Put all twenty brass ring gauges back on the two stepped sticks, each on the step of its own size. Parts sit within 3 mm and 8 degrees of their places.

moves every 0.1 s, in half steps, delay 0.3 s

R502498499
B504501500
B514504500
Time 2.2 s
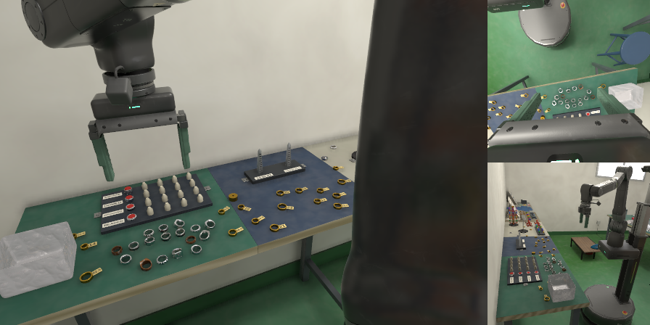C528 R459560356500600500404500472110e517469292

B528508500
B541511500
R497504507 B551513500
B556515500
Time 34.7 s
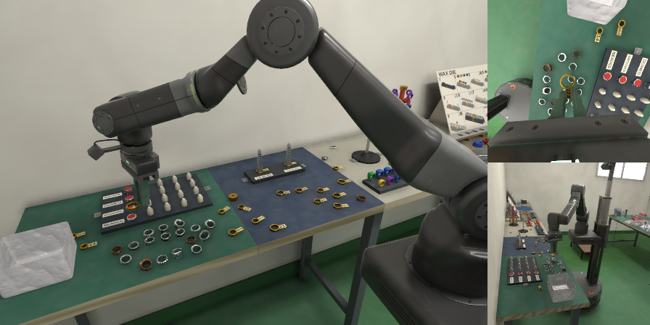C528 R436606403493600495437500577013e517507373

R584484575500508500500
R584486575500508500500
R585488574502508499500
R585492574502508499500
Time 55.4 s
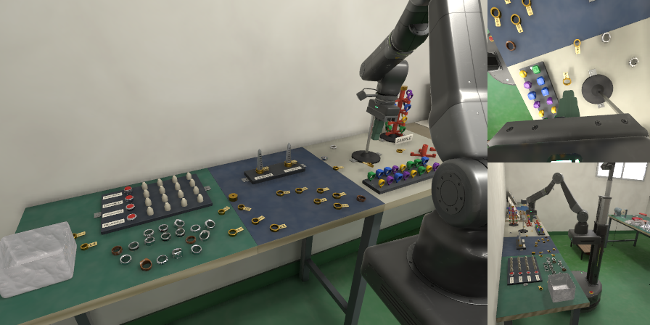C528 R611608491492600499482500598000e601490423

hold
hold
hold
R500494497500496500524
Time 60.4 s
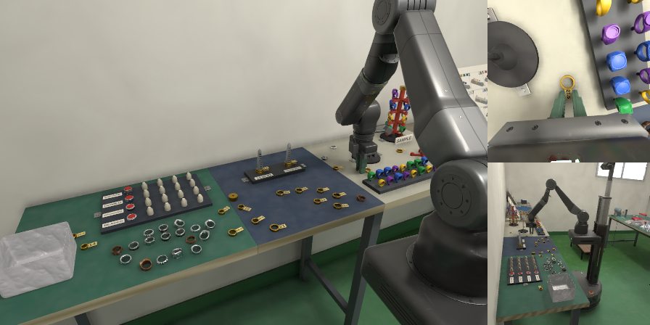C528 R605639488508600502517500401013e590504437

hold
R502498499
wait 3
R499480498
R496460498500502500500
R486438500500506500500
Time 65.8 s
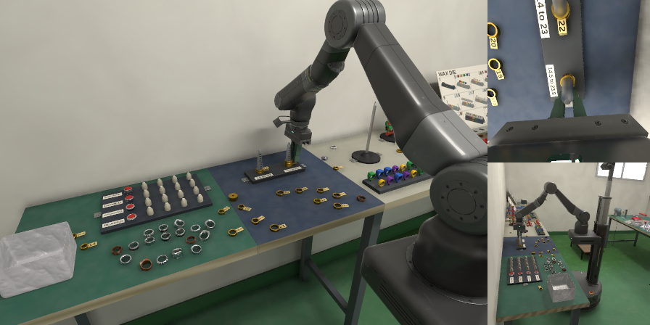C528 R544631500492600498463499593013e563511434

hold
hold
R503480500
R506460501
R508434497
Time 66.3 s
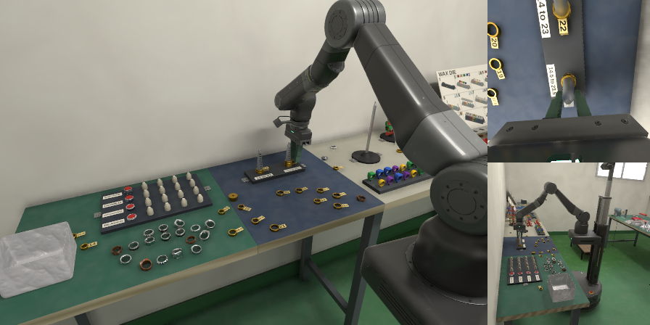C528 R545631500492600497462500593024e563511434

R510416490
R508404477
R504404460
R496418439498502501500
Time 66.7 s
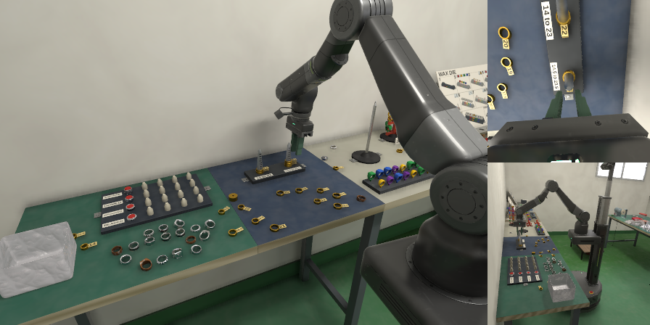C528 R545624500492600497462500593024e565506431

R487438421497504500500
R481462405499506498500
R478480398500506500500
R476498394500506500500
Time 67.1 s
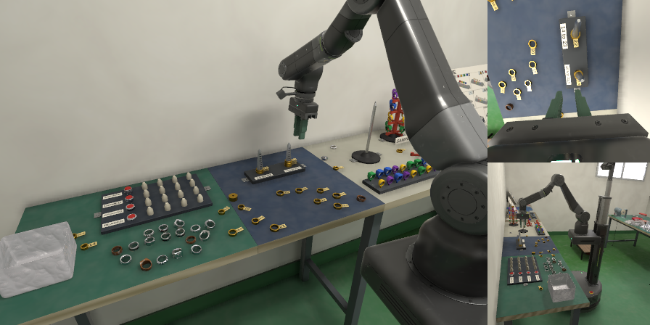C528 R546603490492600497463500593024e569493419

R474510395498504501500
R473522397498504501500
R472528399500504500500
R473534401500504500500
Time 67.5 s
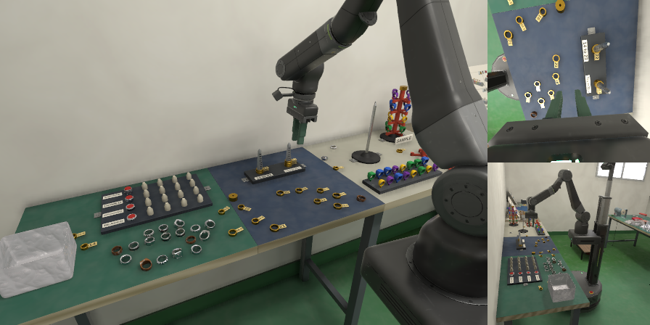C528 R540600468492600498467500595024e569483404

R473538401498504501500
R474542405498504501500
R475548407500504500500
R475554410500504500500
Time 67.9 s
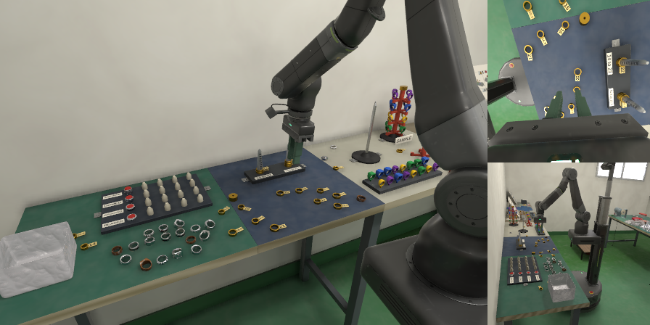C528 R534607447492600498470500595024e566479394

R474558413
R478560422
R482560434
R489552454498502501500
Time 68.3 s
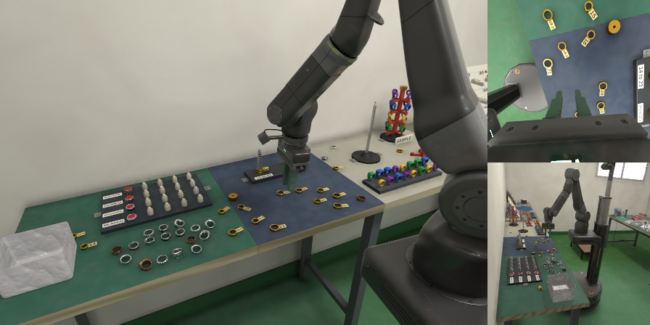C528 R528616429492600498473500596024e559479388

R493540473
R498526487
R501516494
hold
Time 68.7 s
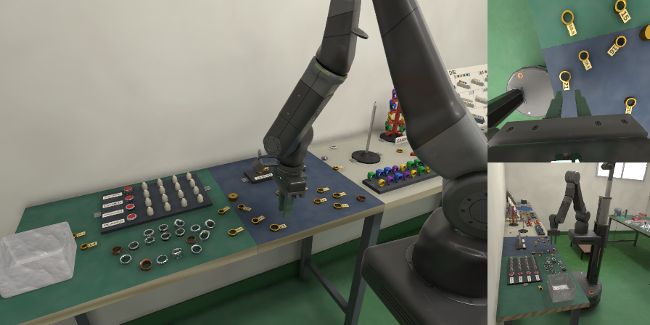C528 R524630415492600498474500597024e547485386

hold
hold
hold
hold
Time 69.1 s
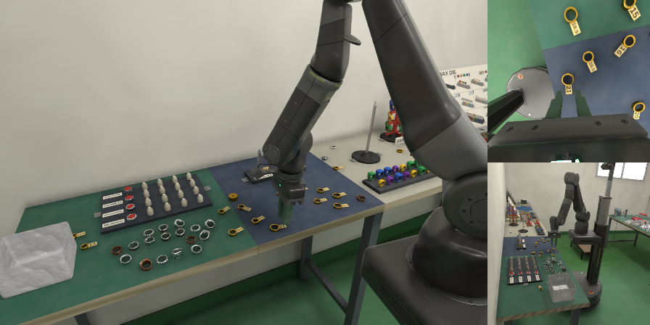C528 R523633414492600497474500597024e544487387

hold
R503500500
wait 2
R503498500
hold
R502506499
R500518497
R500524497
R502522499
R503516500503498500500
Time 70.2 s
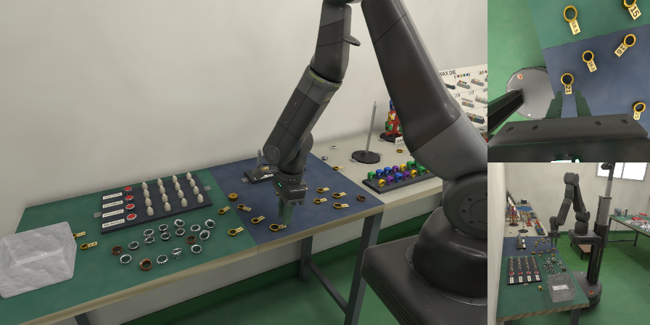C528 R524634414492600497474500597024e543488388

R503510500
hold
R502500499
R502498499498502501476
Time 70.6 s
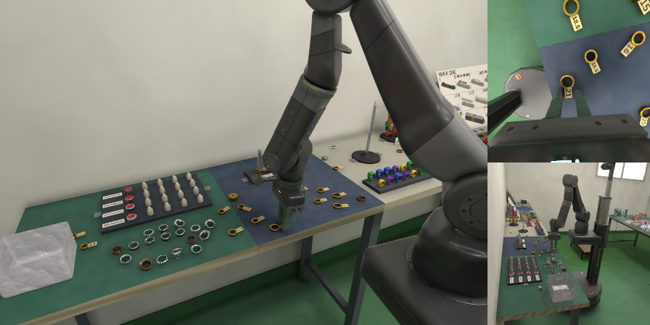C528 R523639414492600498473499596024e539491390

hold
R503500500500500500500
R502500499
hold
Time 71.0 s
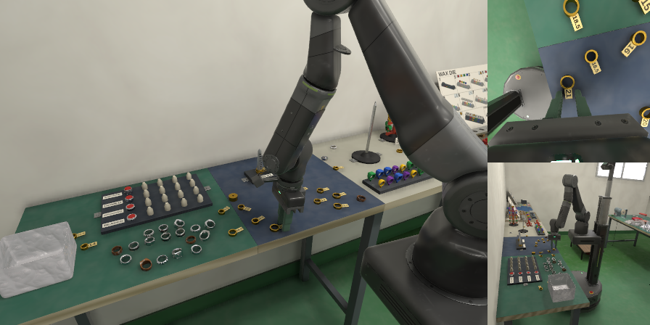C528 R523639414492600498474500596024e539492390

hold
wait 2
R503480500
R502460503
R500436514
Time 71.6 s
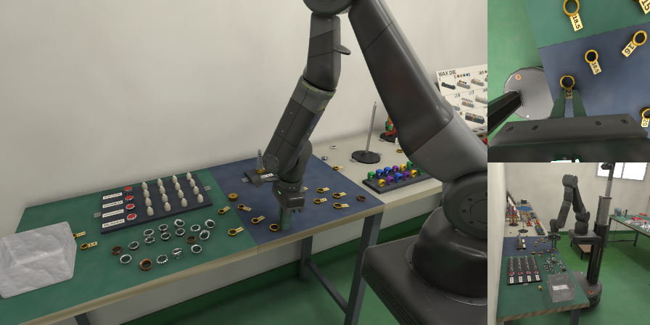C528 R523639414492600498474500596013e539492390

R498420528
R496416552500498500500
R495424572500496500500
R493438586500494500500
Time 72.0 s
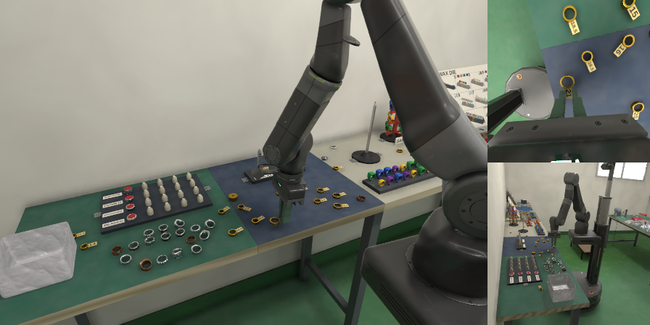C528 R523634414492600498474500596013e545486387

R492450595500494500500
R491462600500494500500
R491470605500494500500
R490476606503494500500
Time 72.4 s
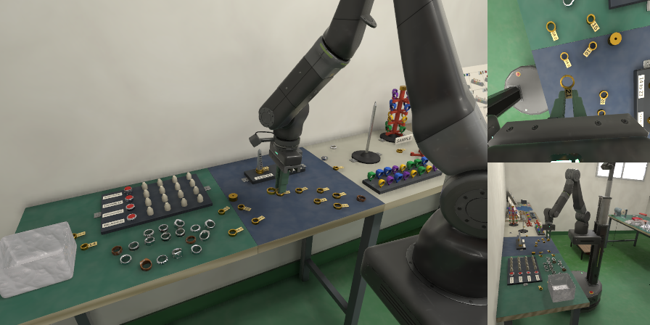C528 R522615429492600498471500596013e557480388

R490480606503494500500
R491484607500494500500
R491488607500494500500
R490494603
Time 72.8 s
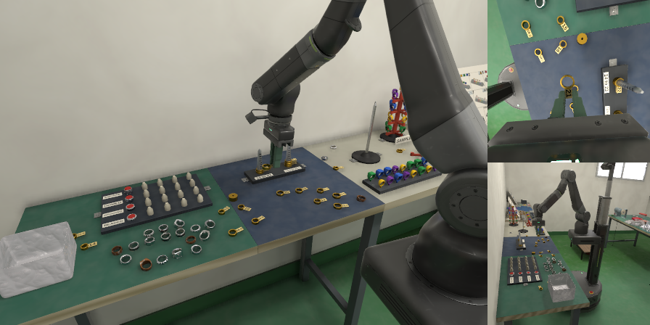C528 R520609452492600497467500594013e558484397

R492500595501496502500
R494504578
R496508557
R498508531
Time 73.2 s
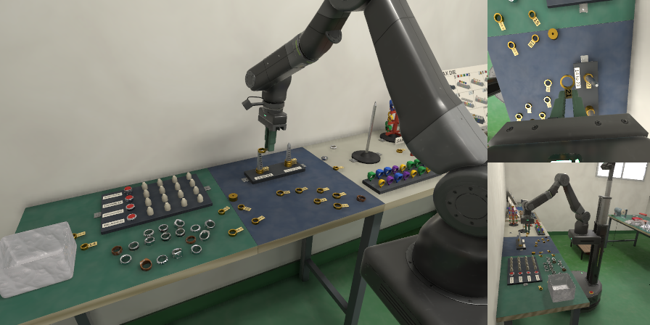C528 R518606473492600496463500593013e555492410

R499508513
R501504504
hold
hold
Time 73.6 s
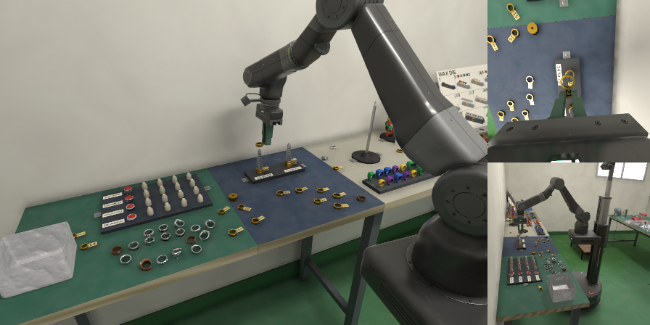C528 R517608488492600496462500592013e554500418

hold
hold
hold
R502498496
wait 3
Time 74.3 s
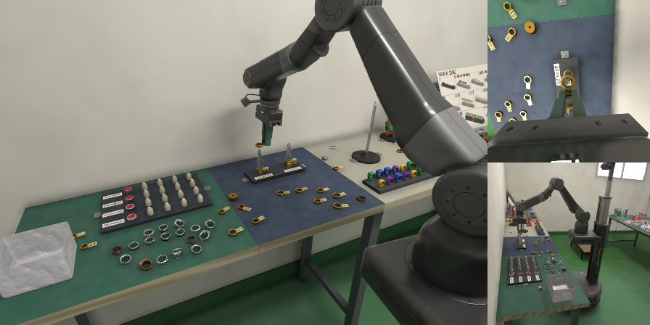C528 R517609489492600497462500592013e553501419

R503516500502500499500
R504536499
R504560499
R503574500
R503574500
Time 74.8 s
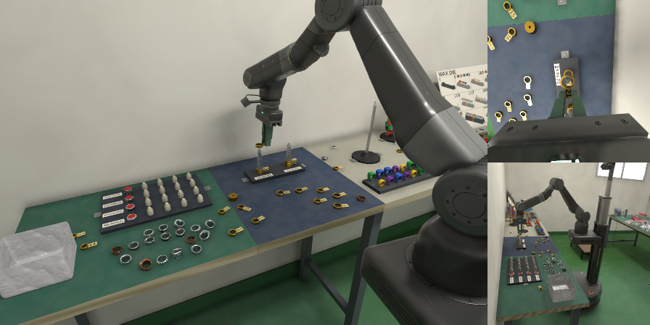C528 R517610489492600497462500592013e553501419

R502560499
R502538499
R500522497
R502510499
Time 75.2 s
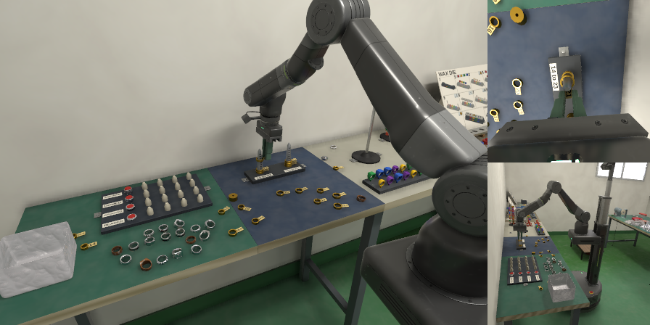C528 R517625489492600497462500592013e550508424

R503504498500500500511
hold
hold
hold
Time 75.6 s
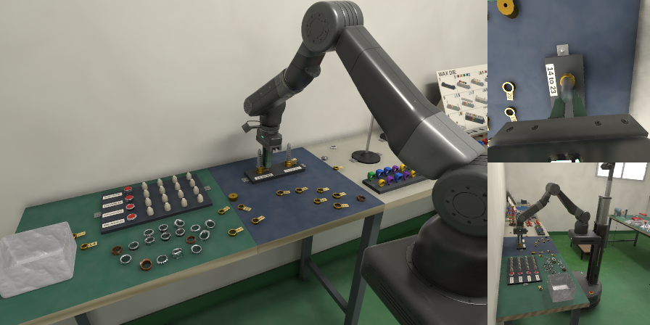C528 R517631489492600497462500592013e548511426

hold
hold
R506482498
R516464496
R539452482
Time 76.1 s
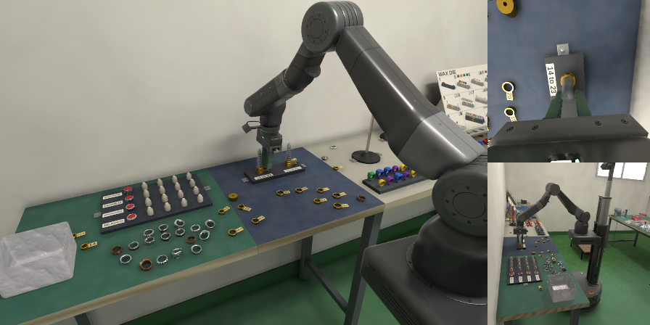C528 R517631489492600497462500592024e548511426

R563454467
R581462454
R592476446
R596488441500502500500
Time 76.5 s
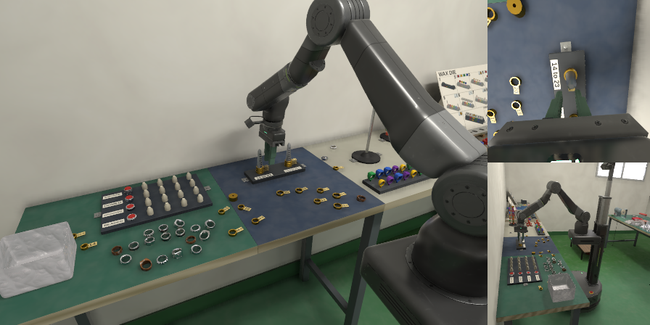C528 R521625488492600497462500592024e552506424

R596498441
R594504440
R594510440
R594516440
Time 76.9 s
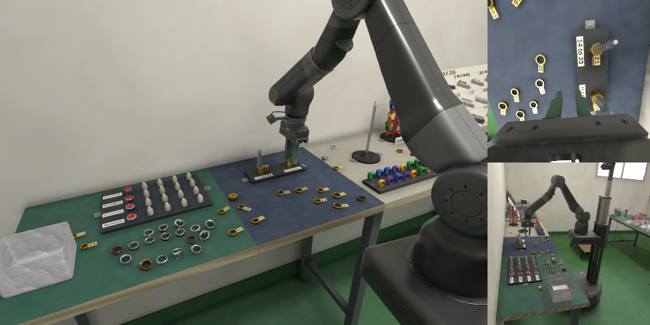C528 R539620477492600498462499593024e562494417

R593522441497502500500
R585530444
R575534451
R555536463
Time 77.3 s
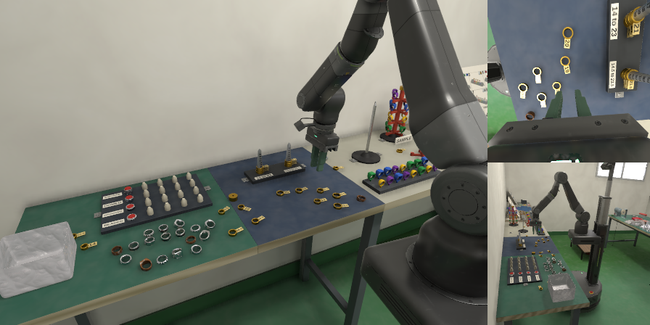C528 R557622465492600498463499593024e572487413

R534534476
R518524487
R507514495
R500506497
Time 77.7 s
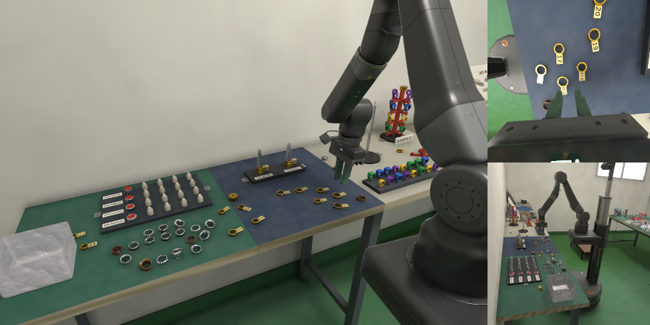C528 R574628454492600497464500593024e578487415

hold
hold
hold
R500512497
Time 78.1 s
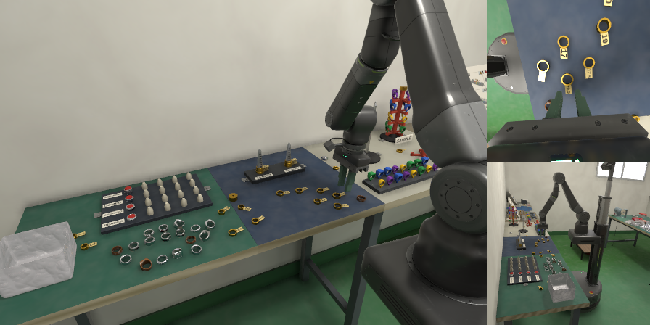C528 R577633452492600497464500593024e578489418

R499522496503500500500
R499524496
R500518497
R500512500500500500500
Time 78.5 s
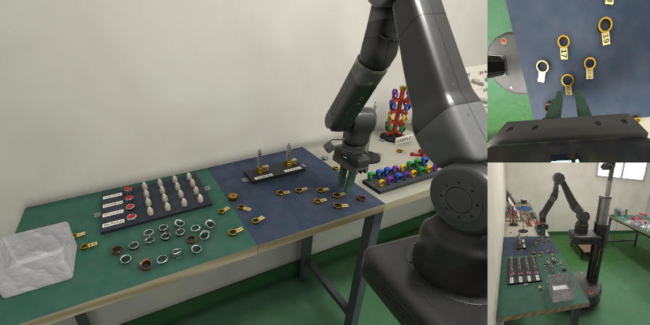C528 R577634452492600497464500593024e577490419

R500508500
R500502497
hold
hold
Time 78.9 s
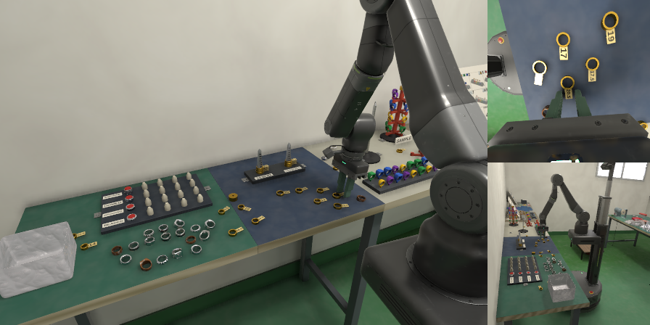C528 R577639452492600497463499593024e576493422

R500500500500500500476
hold
R500498497
hold
hold
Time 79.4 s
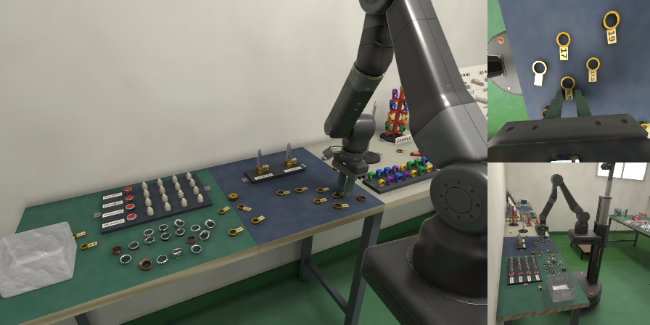C528 R577639452492600497463499593024e576493422

hold
hold
hold
R500484500
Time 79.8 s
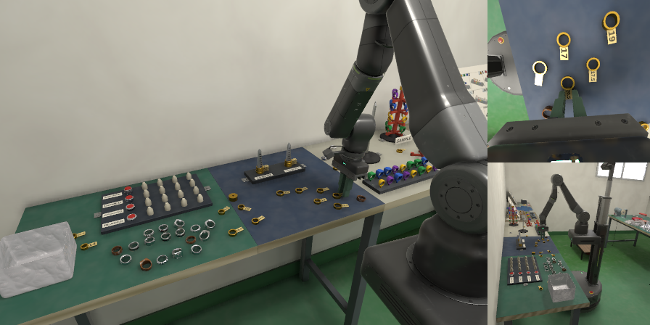C528 R577639451492600497463499593013e576493422

R498464501
R494440509
R487426519
R474422536
R461426552
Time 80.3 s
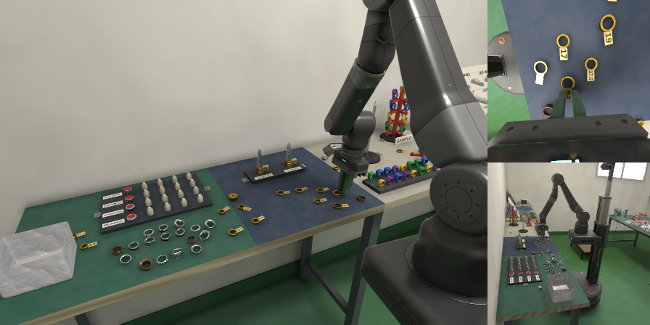C528 R577636452492600497463499593013e577491420

R453436565500498500500
R449448573
R446460578
R444468580
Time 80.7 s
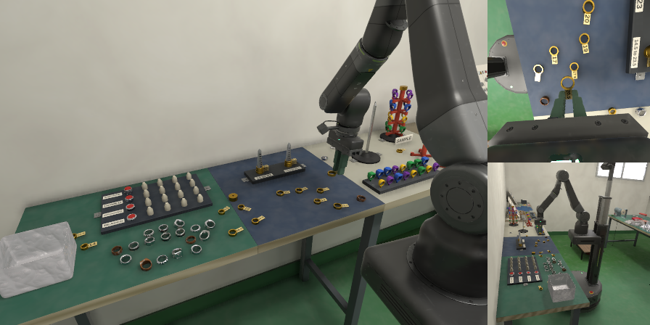C528 R573622458492600497464499593013e578484410

R442474581500498500500
R443480582
R446486578
R449492573
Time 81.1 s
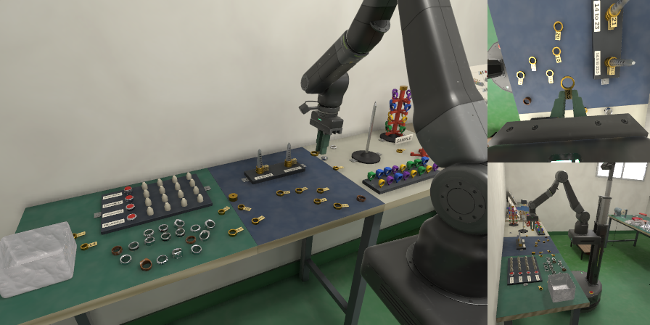C528 R562611474492600497463500593013e575486413

R459498556
R472504540
R485506523
R493506510
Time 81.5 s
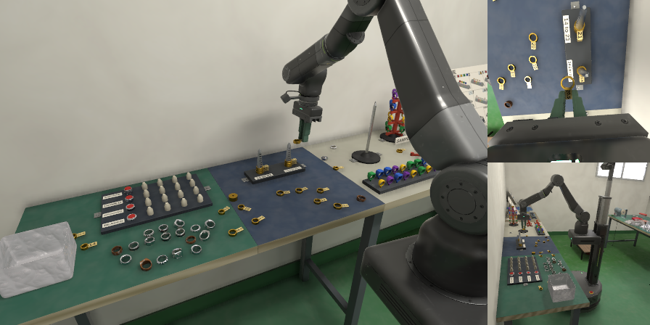C528 R550608492493600496462500592013e569495422

R498504501
hold
hold
R503514500
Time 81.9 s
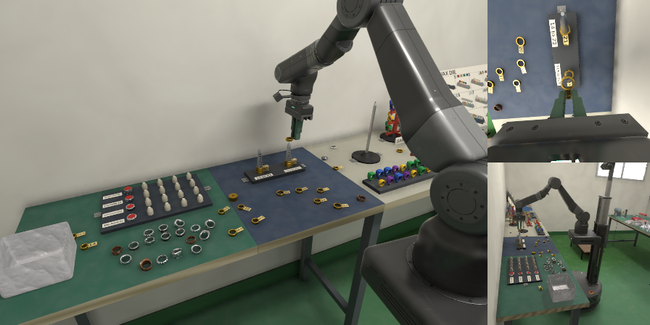C528 R544609500492600497462500592013e566500426

R504534499
R504556499
R502568499
R500566497
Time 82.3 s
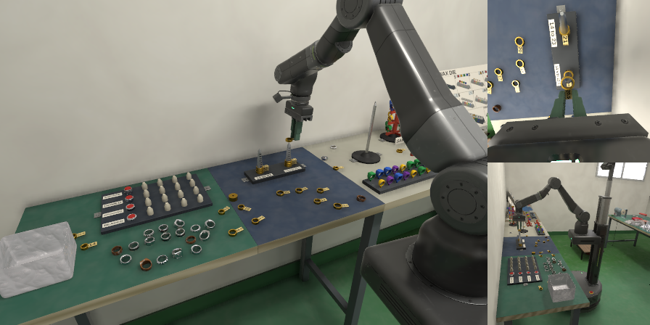C528 R544610500492600497462500592013e566500426

R500552497501500502500
R502532499
R502518499
R502510499
